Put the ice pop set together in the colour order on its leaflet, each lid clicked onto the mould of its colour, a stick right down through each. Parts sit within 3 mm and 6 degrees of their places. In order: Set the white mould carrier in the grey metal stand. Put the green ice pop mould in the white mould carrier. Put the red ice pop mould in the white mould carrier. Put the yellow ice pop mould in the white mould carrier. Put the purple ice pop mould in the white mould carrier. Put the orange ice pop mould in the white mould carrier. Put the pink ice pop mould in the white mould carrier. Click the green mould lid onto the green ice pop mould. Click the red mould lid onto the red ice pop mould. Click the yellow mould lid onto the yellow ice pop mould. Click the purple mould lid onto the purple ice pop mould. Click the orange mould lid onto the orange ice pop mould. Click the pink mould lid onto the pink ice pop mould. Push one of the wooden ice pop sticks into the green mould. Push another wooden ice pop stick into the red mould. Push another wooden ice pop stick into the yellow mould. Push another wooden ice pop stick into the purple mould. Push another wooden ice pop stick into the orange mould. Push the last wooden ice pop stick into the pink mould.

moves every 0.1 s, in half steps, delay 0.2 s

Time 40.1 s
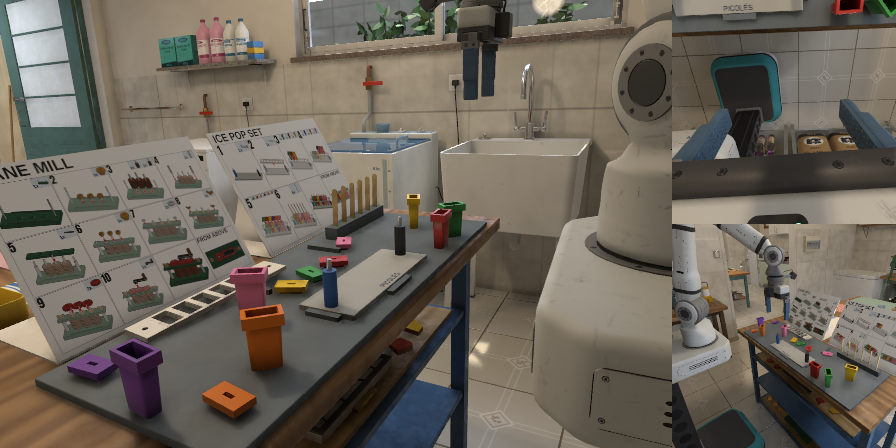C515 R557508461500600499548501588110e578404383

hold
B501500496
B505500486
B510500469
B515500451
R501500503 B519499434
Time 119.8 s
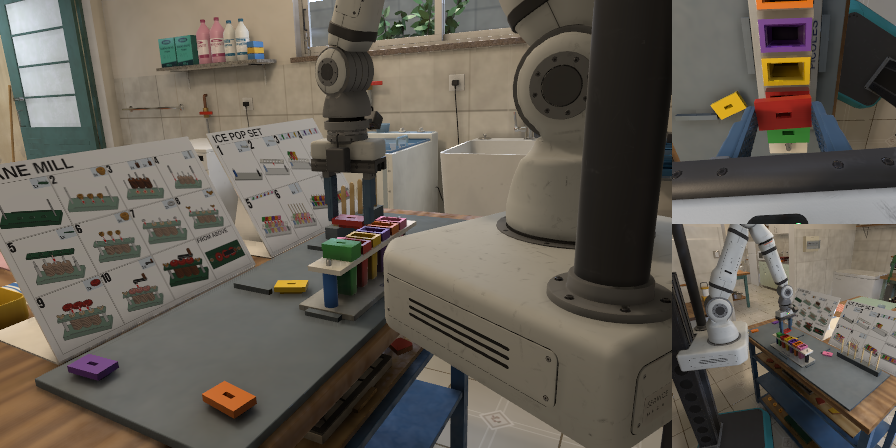C515 R503555448500600500587500452053e534413420

hold
hold
hold
R500510500
R499522502
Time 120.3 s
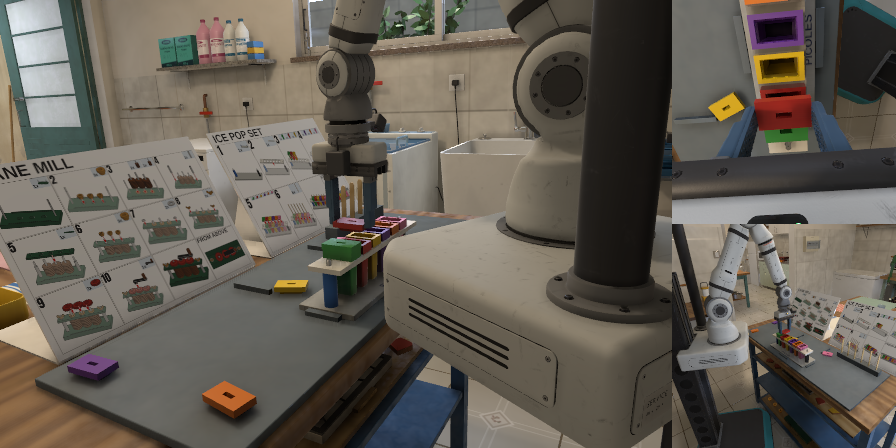C515 R503555447500600500586500448053e534413420

R499528502
R499528502
R501524498
R501518498
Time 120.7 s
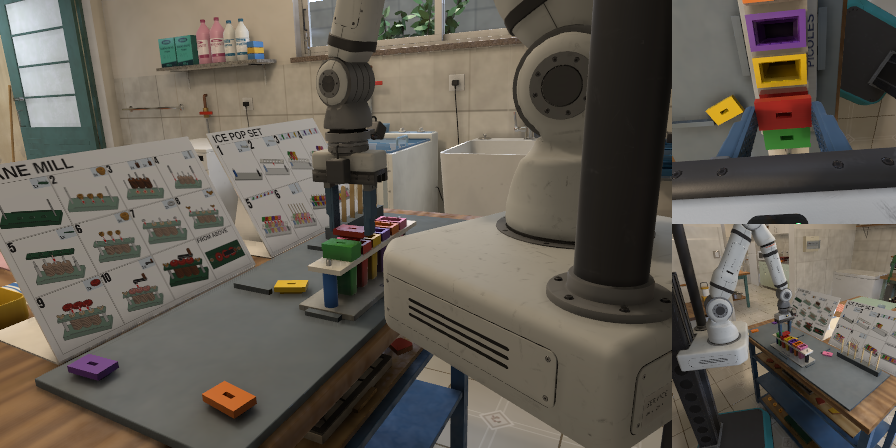C515 R503559448500600500586500448053e531415423

R500516500
R500518500
hold
hold
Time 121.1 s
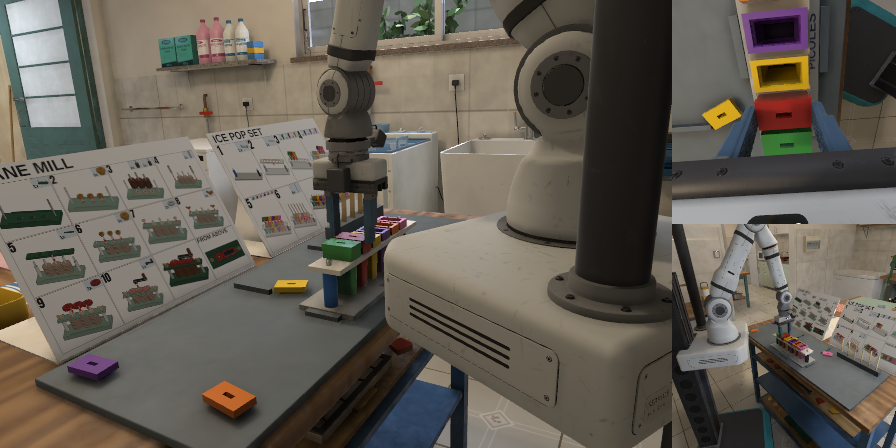C515 R503562447500600500586500448053e528416425

R500508500
R500502500498500499515
R500500500
R500500500500500500500
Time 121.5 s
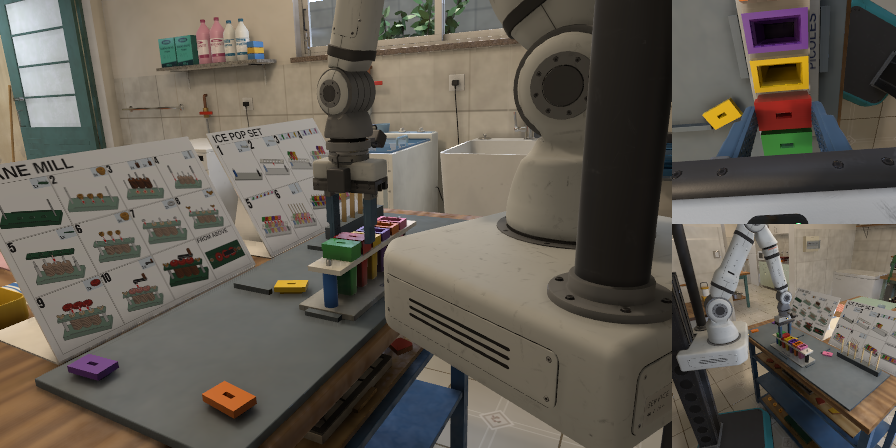C515 R503562447500600500586500448053e529416425

hold
hold
hold
R500488500500498500500
R496474500500496500500
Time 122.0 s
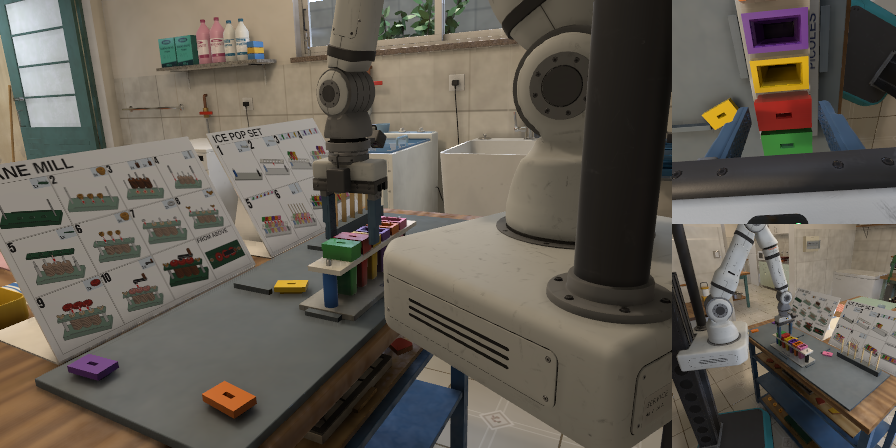C515 R503562447500600500586500448068e529417425

R480460502500488500500
R457456506500478500500
R433472512500470500500
R416494516500468500500
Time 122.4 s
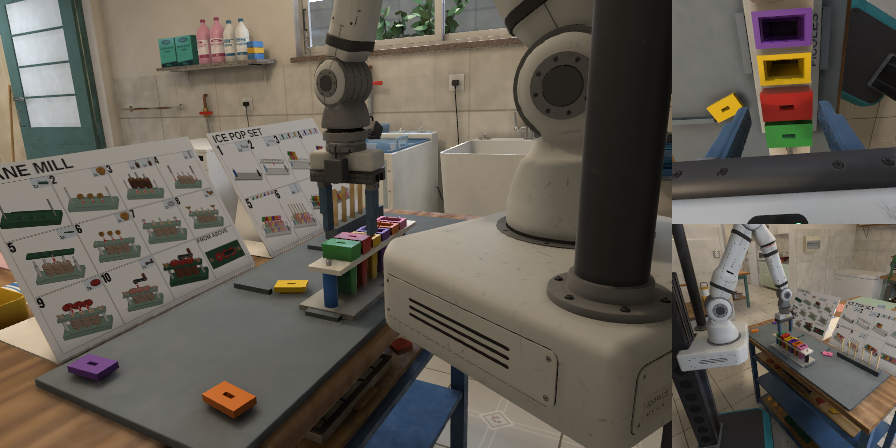C515 R501557448500600500588500452068e531414422

R412520516500466500500
R419538514500468500500
R442556509500474500500
R468568504499482502500
